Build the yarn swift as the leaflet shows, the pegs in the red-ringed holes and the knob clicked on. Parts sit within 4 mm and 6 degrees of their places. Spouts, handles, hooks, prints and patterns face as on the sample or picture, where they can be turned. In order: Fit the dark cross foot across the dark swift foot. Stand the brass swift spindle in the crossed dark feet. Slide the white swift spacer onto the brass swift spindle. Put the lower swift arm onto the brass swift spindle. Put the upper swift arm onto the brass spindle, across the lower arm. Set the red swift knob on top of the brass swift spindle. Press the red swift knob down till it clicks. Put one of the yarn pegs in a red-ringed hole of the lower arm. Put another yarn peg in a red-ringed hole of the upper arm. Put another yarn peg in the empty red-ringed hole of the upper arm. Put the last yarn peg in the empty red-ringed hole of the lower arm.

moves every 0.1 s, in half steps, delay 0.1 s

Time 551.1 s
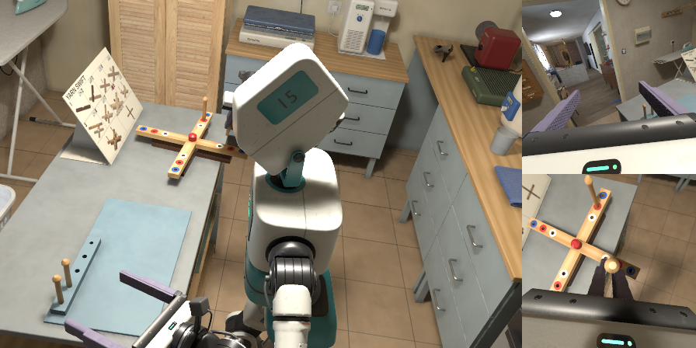C538 R503748638482590539598515513013e586711616 L453686389410507543543510590128e549748363

R510550507500508480500
R504536502
R502522499500502497500
R502510499
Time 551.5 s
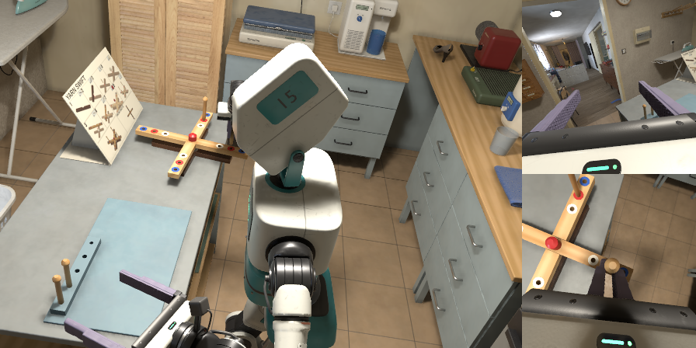C538 R505759640497592539600500507013e582707619 L453686389410507543543510590128e549748363

hold
hold
hold
R500504500
R500508500
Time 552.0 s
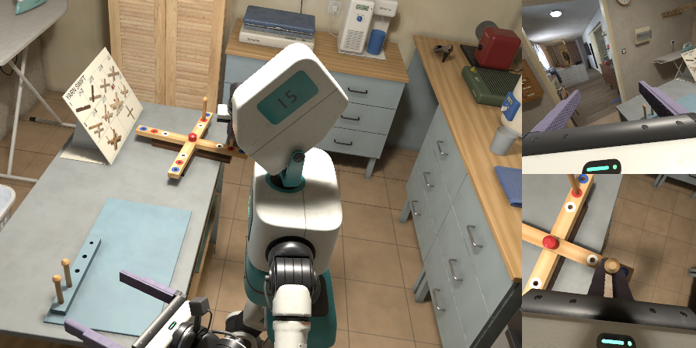C538 R505760640497592539600500506013e582707619 L453686389410507543543510590128e549748363

R502512499
R502514499
R503516500502500506500
R506520501502500513500
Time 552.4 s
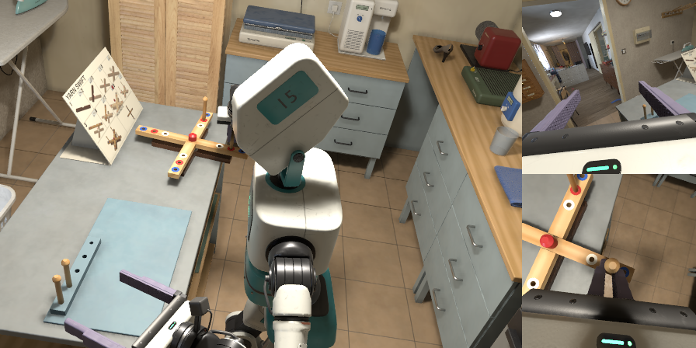C538 R506763640497592539600500506013e582707619 L453686389410507543543510590128e549748363

R506522498502500519500e547516473 Le500498500
R506524498502500519500e546518468
R503524498501500512500e527510480
R500522500
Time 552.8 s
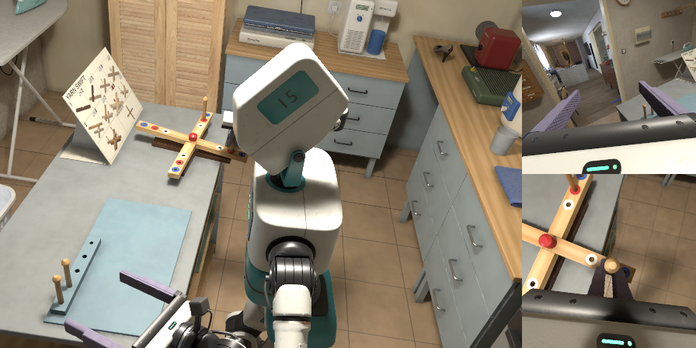C538 R507768640486590541599512506013e591709613 L453686389410507543543510590128e549748363

R497520502
R497520502
R497516502
R498512501
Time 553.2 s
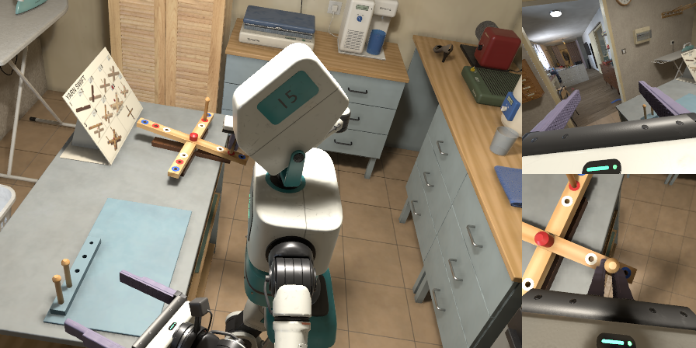C538 R507772640485590541599514506013e592709613 L453686389410507543543509590128e549748363

hold
hold
R498502501
R498494501498500497500
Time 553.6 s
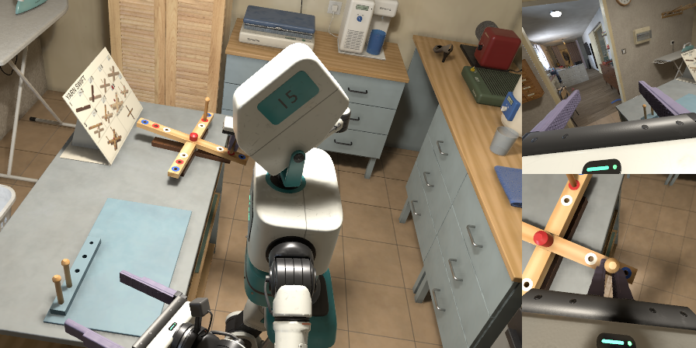C538 R507772640485590542599514506013e592709613 L453686389410507543543509590128e549748363

R497484502497500490500
R496478501498500484500
R496480501498500484500
R496484501498500487500
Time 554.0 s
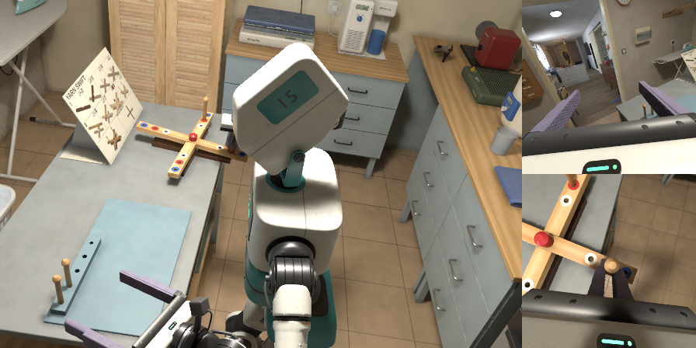C538 R506769640492591540600507506013e587708616 L453686389410507543543510590128e549748363

R498490501500500493500
R500496500500500497523
R500498500
hold
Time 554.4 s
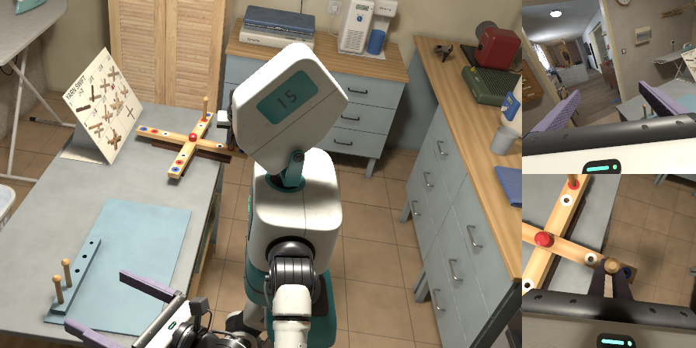C538 R506767640498592539600500506013e582707619 L453686389410507543543510590128e549748363

hold
hold
hold
hold
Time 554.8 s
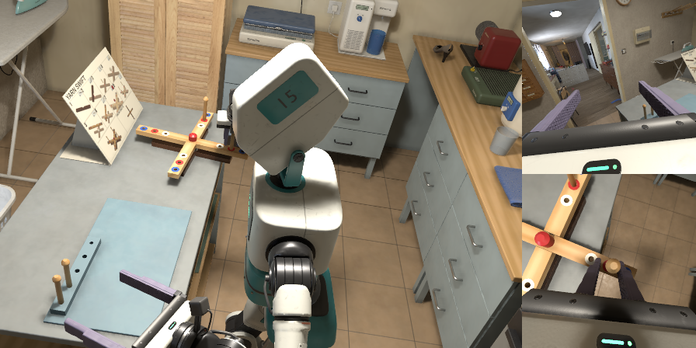C538 R506767640498592539600500506036e582707619 L453686389410507543543510590128e549748363

hold
R501490492
R500478480
R493462463499496506500e500510500
R482450446498492514500e503514498
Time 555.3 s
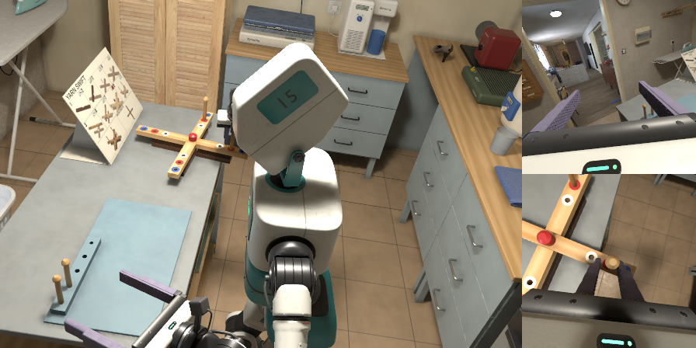C538 R506764638498592539600500506036e582707619 L453686389410507543543510590128e549748363

R460450433496490521500e491518504
R437458425492486523500
R419470425492478519500
R413480427494470512500
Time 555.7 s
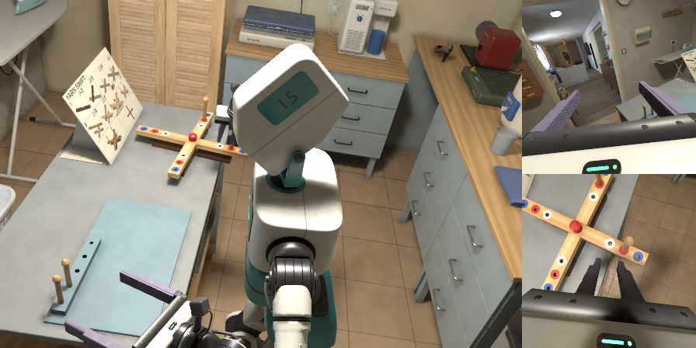C538 R497754624481592535598514514036e580710620 L453686389410507543543510590128e549748363

R414486424496466508500
R417492422496466505500
R425498416498466504500
R433500410500466503500
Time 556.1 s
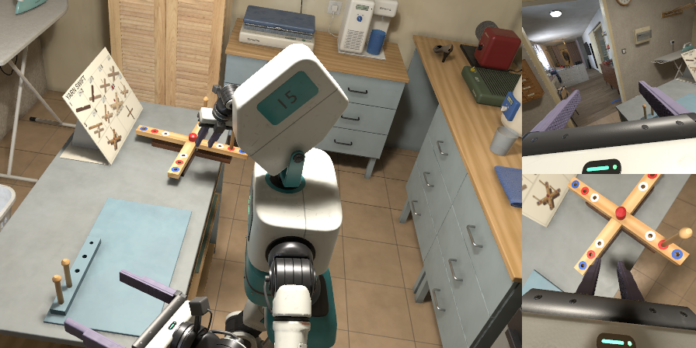C538 R478750607468591526591521536036e563708626 L453686389410507543543510590128e549748363

R440502405500466500500
R444504402500466500500
R447506402500468500500
R450506400502468499500e398490484
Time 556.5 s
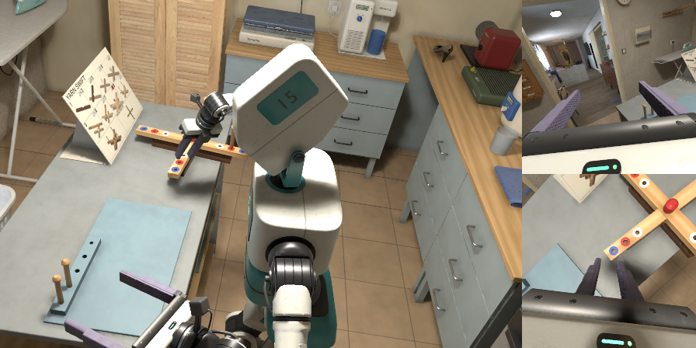C538 R464751587462591517578522558036e541706628 L453686389410507542543510590128e549748363

R452506399503468500500e396486475
R455506399506468501500
R458508399506468501500
R458510399504470499500
